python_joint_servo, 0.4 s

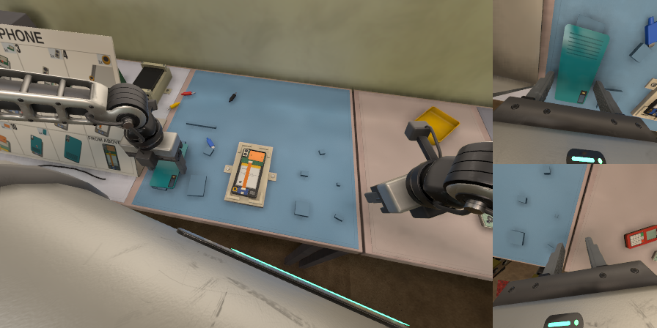R joints 63 55 -86 132 -130 80 39, 361 -167 93, 30 5 -95, 62 -77 15, 40. L joints 49 80 -86 127 -119 67 67, 276 314 21, -1 0 -100, 25 -97 0, 75. Torso joints 456. Base. Head 22 60. Camera 102 25 502, 46 19 -87, 38 -93 0
right.servo_j([1.093, 0.959, -1.496, 2.306, -2.275, 1.401, 0.674])
right.gripper.move(0.040)
left.servo_j([0.860, 1.390, -1.499, 2.212, -2.070, 1.162, 1.173])
left.gripper.move(0.075)
torso.move(0.456)
base.move(0.000, 0.000, 0.000)
head.move(0.384, 1.047)

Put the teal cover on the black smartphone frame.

left.gripper.move(0.058)
head.move(0.382, 1.046)
